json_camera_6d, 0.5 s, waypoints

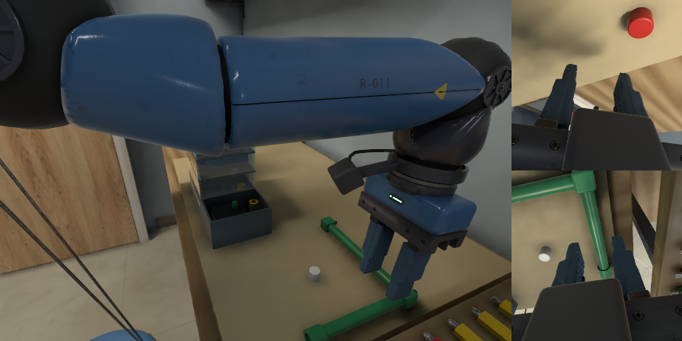R 158 127 318, -10 92 37, 36 38 -85, 32. L -145 -89 811, 18 66 73, -92 -15 37, 42. Base. Camera 347, -2 -91 -42
{"right": {"position": [0.158, 0.127, 0.318], "rotation": [0.927, -0.053, 0.371, 0.362, 0.379, -0.851], "gripper": 0.032}, "left": {"position": [-0.145, -0.089, 0.811], "rotation": [-0.352, 0.739, -0.574, -0.918, -0.153, 0.366], "gripper": 0.042}, "base": [0.000, 0.000, 0.000]}

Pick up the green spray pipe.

{"right": {"position": [0.155, 0.126, 0.315], "rotation": [0.928, -0.058, 0.369, 0.362, 0.379, -0.851], "gripper": 0.032}, "left": {"position": [-0.148, -0.091, 0.809], "rotation": [-0.350, 0.742, -0.572, -0.918, -0.149, 0.368], "gripper": 0.041}, "base": [-0.039, 0.000, 0.002]}
